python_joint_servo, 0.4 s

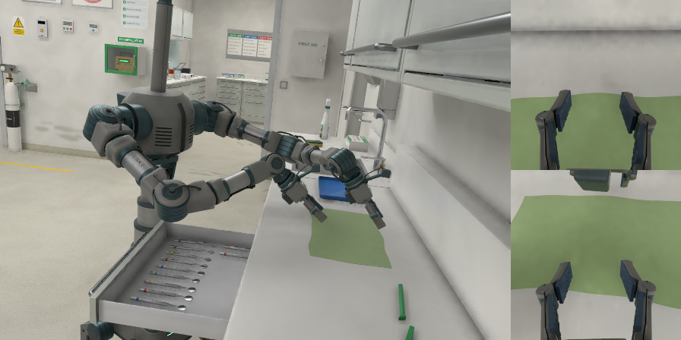R joints 65 3 -65 86 -150 66 35, 604 162 151, 61 47 -64, 61 -79 0, 63. L joints 78 23 -64 62 -147 79 61, 760 256 152, 57 28 -77, 45 -89 0, 64. Torso joints 309. Base. Camera 1146 -945 609, -57 78 -27, 79 61 9
right.servo_j([1.143, 0.052, -1.131, 1.506, -2.620, 1.156, 0.618])
right.gripper.move(0.063)
left.servo_j([1.362, 0.403, -1.114, 1.079, -2.562, 1.383, 1.061])
left.gripper.move(0.064)
torso.move(0.309)
base.move(0.000, 0.000, 0.000)

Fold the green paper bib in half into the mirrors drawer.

right.servo_j([1.087, 0.058, -1.159, 1.480, -2.667, 1.090, 0.624])
left.servo_j([1.312, 0.396, -1.130, 1.057, -2.589, 1.323, 1.086])
